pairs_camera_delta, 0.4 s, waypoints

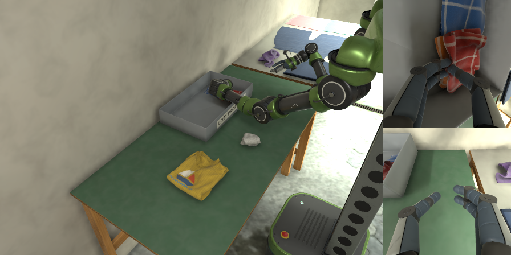R 512 -364 1839, -63 16 76, 55 -59 59, 25, tips 0 -21 146, 12 21 146, -12 21 147. L 215 -181 1753, 20 37 91, 57 -80 20, 0, tips 0 10 144, 12 -2 146, -12 -3 146. Base. Camera 1004, -4 -78 -62

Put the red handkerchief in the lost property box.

R: position x=+0 y=+0 z=+0 grip=+1 thumb thumb_x=+0 thumb_y=-1 thumb_z=-1 index index_x=+0 index_y=+0 index_z=+0 middle middle_x=+0 middle_y=+0 middle_z=+0 | L: position x=+3 y=-4 z=+1 rotation rx=+0.0 ry=+0.1 rz=+0.0 grip=+24 thumb thumb_x=+0 thumb_y=+12 thumb_z=+2 index index_x=+0 index_y=-18 index_z=+1 middle middle_x=+0 middle_y=-18 middle_z=+1 | base forward=+0 left=+0 turn_left=+0.0
